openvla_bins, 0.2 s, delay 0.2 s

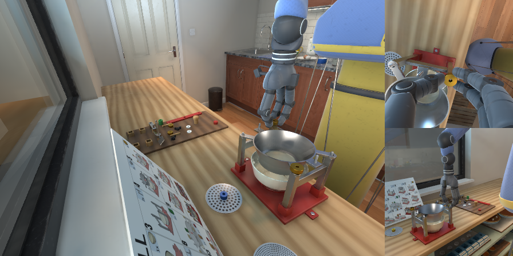R 261 -27 592, 7 87 49, 82 -33 47, 14, tips 0 -19 176, 15 16 177, -15 20 178. Base. Camera 455, -6 -87 -49

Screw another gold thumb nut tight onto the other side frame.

127 128 128 130 151 142 1 128 131 126 128 127 127 128 127 127 128 128 128
